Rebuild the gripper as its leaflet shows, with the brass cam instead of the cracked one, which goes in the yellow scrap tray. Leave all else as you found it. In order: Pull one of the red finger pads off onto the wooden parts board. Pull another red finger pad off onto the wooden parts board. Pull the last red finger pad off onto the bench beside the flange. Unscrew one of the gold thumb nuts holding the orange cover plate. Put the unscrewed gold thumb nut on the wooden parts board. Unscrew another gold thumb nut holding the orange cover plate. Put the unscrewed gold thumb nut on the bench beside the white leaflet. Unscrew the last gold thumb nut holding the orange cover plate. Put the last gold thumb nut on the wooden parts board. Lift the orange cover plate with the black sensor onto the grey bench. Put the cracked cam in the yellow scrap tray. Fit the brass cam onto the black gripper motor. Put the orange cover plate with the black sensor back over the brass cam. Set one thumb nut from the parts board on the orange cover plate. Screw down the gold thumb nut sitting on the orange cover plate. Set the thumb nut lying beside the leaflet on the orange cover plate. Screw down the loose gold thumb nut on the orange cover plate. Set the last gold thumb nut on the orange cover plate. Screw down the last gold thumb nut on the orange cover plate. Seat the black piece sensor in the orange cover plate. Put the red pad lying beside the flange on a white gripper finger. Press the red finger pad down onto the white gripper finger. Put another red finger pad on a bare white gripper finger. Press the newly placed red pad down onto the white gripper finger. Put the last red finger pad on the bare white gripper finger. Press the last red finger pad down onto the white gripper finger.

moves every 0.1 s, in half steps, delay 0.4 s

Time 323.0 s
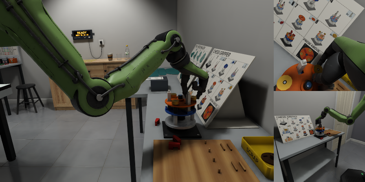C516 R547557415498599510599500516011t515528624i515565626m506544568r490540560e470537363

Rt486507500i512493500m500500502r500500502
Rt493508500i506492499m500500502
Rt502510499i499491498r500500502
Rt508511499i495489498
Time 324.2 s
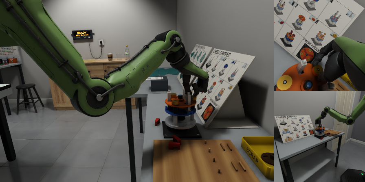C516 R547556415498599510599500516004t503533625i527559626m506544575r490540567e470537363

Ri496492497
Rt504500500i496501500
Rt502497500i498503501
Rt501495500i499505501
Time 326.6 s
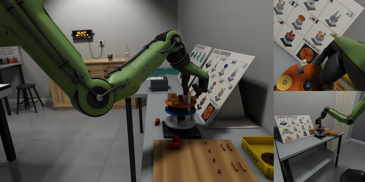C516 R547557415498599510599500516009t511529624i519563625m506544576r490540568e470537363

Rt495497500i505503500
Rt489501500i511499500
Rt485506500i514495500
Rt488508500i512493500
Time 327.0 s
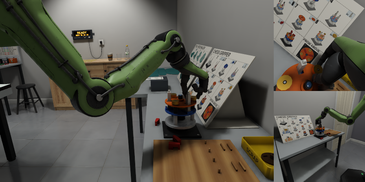C516 R547557415498599510599500516014t515526624i515566625m506544576r490540568e470537363

Rt495509500i504492500
Rt504510499i498491498
Rt508511499i494489498
Rt509506499i495493498
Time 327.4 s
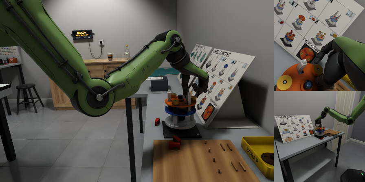C516 R547557415498599510599500516012t502527625i528565625m506544576r490540568e470537363

hold
Rt509505499i496495498
Rt510505499i495495498
Rt511505499i494495498
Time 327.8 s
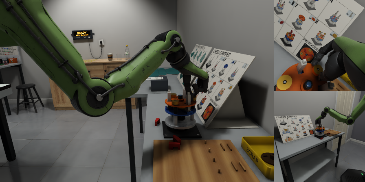C516 R547557415498599510599500516000t501535624i529557625m506544576r490540568e470537363

Rt511506498i493495497
Rt512507498i494494497
Ri494493497
Rt510509498
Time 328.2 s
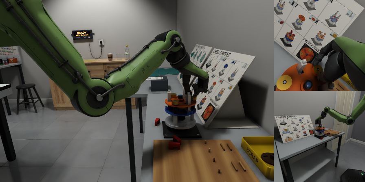C516 R547557415498599510599500516004t504533624i526559626m506544576r490540568e470537363

Rt506499500i496502500
Rt504496500i498504500
Rt503495499i499506500
Rt499496500i503504500
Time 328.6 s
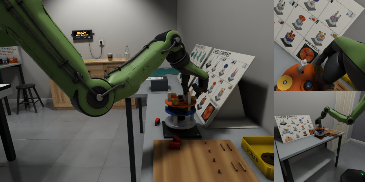C516 R547557415498599510599500516009t510530624i518563625m506544576r490540568e470537363

Rt492499500i509501500
Rt486504500i513496500
Rt485508500i513493500
Rt492508500i508492500
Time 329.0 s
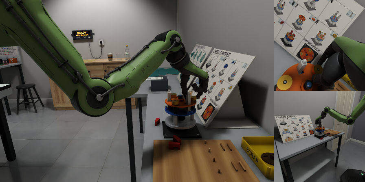C516 R547557415498599510599500516015t515526624i515568625m506544576r490540568e470537363

Rt500509500i500491499
Rt507510499i495490498
Rt508510499i494490498
Rt509506499i496494498
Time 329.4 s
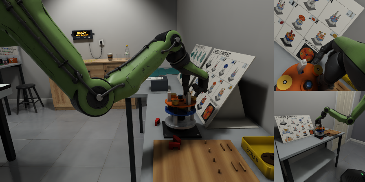C516 R547557415498599510599500516010t500529625i530564626m506544576r490540568e470537363

Rt509505499i496495498
Ri495495497
Rt510505499i494495498
Rt512505499i494495498
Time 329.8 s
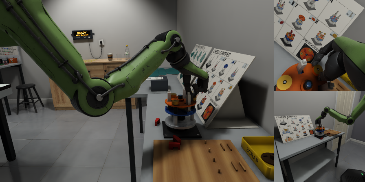C516 R547557415498599510599500516001t502535624i528557625m506544576r490540568e470537363

Rt513505498i494495497
Rt513506498i494494497
Rt513508498i495493498
Ri496493498
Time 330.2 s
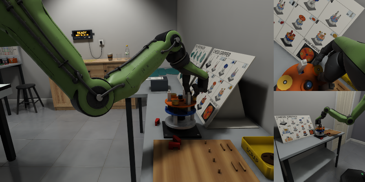C516 R547557415498599510599500516004t503533624i524560625m506544576r490540568e470537363

Rt508497500i497504500
Rt507494500i498506500
Rt504495500i500505500
R500500498t495498500i506502500
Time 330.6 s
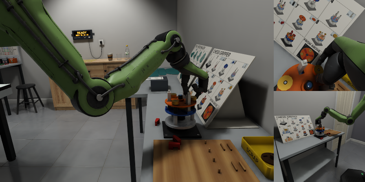C516 R547557415498599510599500517009t508530624i518563626m506544576r490540568e470537363

Rt488502500i512498500
Rt485506500i514494500
Rt489508500i510492500
Rt497509500i503492499
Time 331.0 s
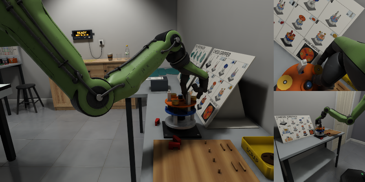C516 R547557415498599510599500516017t515525624i516568626m506544576r490540568e470537363

Rt505510500i497490498
Rt508511499i494490497
Rt509506500i495493498
Ri495494498
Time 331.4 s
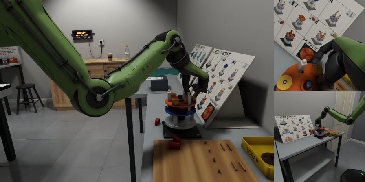C516 R547557415498599510599500516006t499532624i531561626m506544576r490540568e470537363

Rt509505499i495494498
Rt510506499i495494498
Rt511506498i494495497
Rt511507498i493494497
Rt511507497i493494497
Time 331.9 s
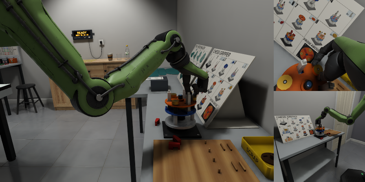C516 R547557415498599510599500516002t502534625i528559625m506544576r490540568e470537363

Rt511508498i494493498
Rt511508498
Rt507498500i497502500
Rt507495500i499505500
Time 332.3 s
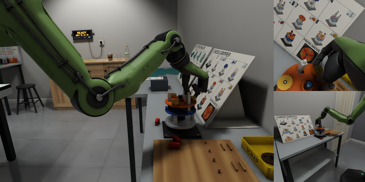C516 R547557415498599510599500516006t506531624i522562625m506544576r490540568e470537363

Rt505495500i499505500
Rt498497500i503503500
Rt490500500i509500500
Rt486505500i514495500
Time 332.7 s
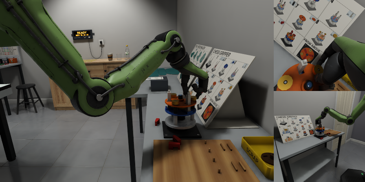C516 R547557415498599510599500517011t512528624i516565626m506544576r490540568e470537363

Rt486507500i513493500
Rt493508500i506492499
Rt502510500i499491499
Rt507511499i494489498
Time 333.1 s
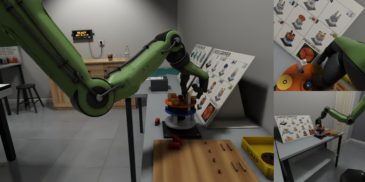C516 R547557415498599510599500516017t511524624i519569626m506544576r490540568e470537363

Rt510507500
hold
Rt509505499i495494497
Rt509506499i494495497
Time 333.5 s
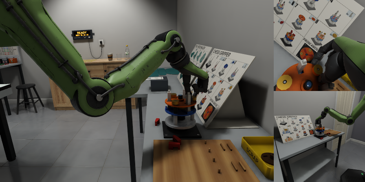C516 R547557415498599510599500516004t499533624i530560625m506544576r490540568e470537363

Rt510506498i494495497
Rt511506498i494494497
Rt512507498i494494498
Rt511507498i494493498
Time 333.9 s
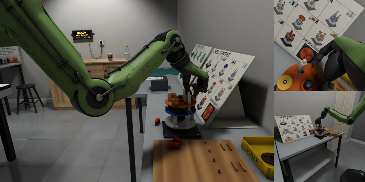C516 R547557415498599510599500516003t503533625i527559626m506544576r490540568e470537363

Rt511508498i495492498
Rt507498500i496501500
Rt506496500i497503500
Rt505495500i499505500
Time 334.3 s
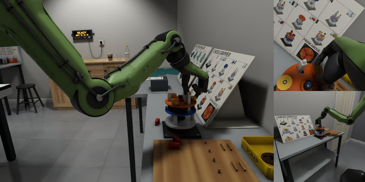C516 R547557415498599510599500516007t508531624i520562626m506544576r490540568e470537363

Rt500497500i501504500
Rt493499500i507501499
Rt487503500i512497500
Rt485507500i514494500
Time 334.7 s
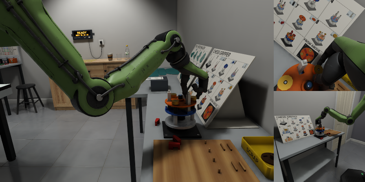C516 R547557415498599510599500516013t514527624i515566626m506544576r490540568e470537363

Rt491508500i510493500
Rt499509500i502492499
Rt506510499i496490498
Rt508510499i494489497
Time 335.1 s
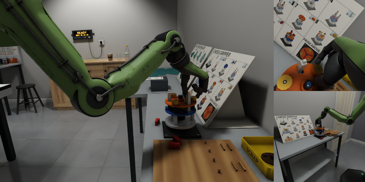C516 R547557415498599510599500516013t503527625i527566626m506544576r490540568e470537363

Rt508506499i495493498
Rt508505500
Rt510505499i495495498
Rt510506499i494495498
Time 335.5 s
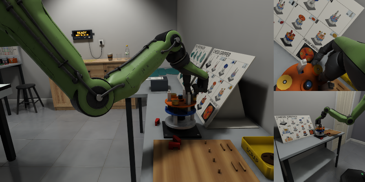C516 R547557415498599510599500516002t501534624i529558625m506544576r490540568e470537363

Rt511506498i494495497
Rt511507498i493494497
Rt512507498i494493497
Ri495493498
Rt511508498i497492498
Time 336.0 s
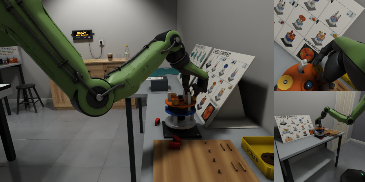C516 R547557415498599510599500516005t505532624i525561626m506544576r490540568e470537363

Rt507498500i497503500
Rt506495500i498505500
Rt504495500i499505500
Rt496497500i504503500
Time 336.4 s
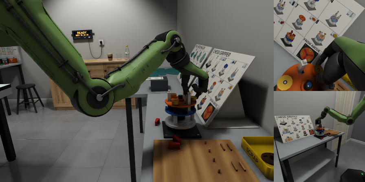C516 R547557415498599510599500516009t509530624i518563626m506544576r490540568e470537363

Rt489501500i510499500
Rt485506500i514495500
Rt487508500i512493500
Rt495508500i505492499
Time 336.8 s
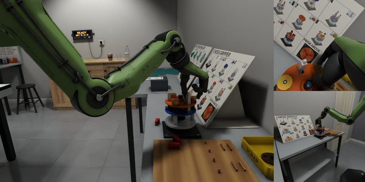C516 R547557415498599510599500516016t515525624i516568626m506544576r490540568e470537363

Rt504510499i498490498
Rt509511499i494489497
Rt509507499
Ri496494498
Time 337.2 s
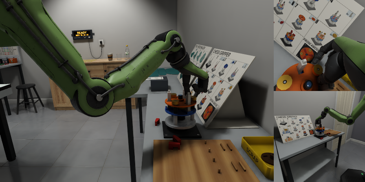C516 R547557415498599510599500516009t499530625i531563626m506544576r490540568e470537363

Rt509505499i495494498
Rt510505499i494495498
Rt511505499i493495498
Rt511506498i493495497
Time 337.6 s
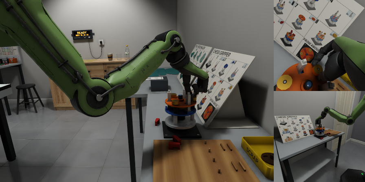C516 R547557415498599510599500516001t501534624i528558625m506544576r490540568e470537363

Rt511507498i494494497
Rt511508497i495493497
Rt511508498i496492498
Rt507498500i496502500
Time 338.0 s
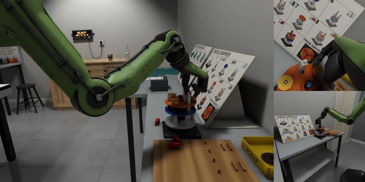C516 R547557415498599510599500516006t506531624i522562626m506544576r490540568e470537363

Rt507496500i498504500
Rt505495500i499505500
Rt499497500i503503500
Rt491499500i508501500
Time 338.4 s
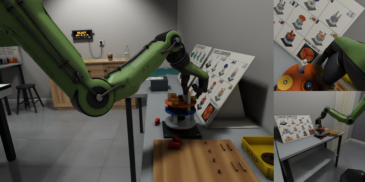C516 R547557415498599510599500516009t509530624i517564625m506544576r490540568e470537363

Rt486504500i513496500
Rt486507500i514493500
Rt492508500i508492500
Rt500509500i500491499
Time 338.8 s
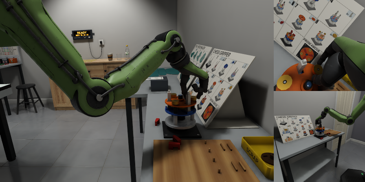C516 R547557415498599510599500516016t514525624i517568626m506544576r490540568e470537363

Rt507511500i495490498
Rt509510499i494490497
Rt509506500i496494498
Rt509505499i495494498
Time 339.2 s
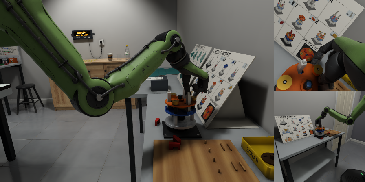C516 R547557415498599510599500516004t499533624i531560626m506544576r490540568e470537363

Rt510505499i495495498
Rt511505498i494495497
Rt511506498i494495497
Rt511507498i493494497
